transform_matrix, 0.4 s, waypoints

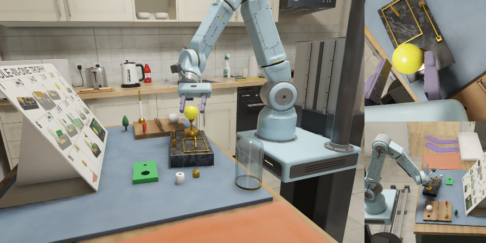R 476 91 126, 36 62 -70, 86 -50 0, 51. Base. Camera 669 757 279, -26 -93 -27, -96 28 -4
matrix: 0.348 0.865 0.362 0.476 0.604 -0.502 0.619 0.091 0.717 0.003 -0.697 0.126; gripper: 0.051
base: 0.000 0.000 0.000

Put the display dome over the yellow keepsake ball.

matrix: 0.263 0.922 0.284 0.466 0.639 -0.387 0.665 0.140 0.723 0.007 -0.691 0.156; gripper: 0.070
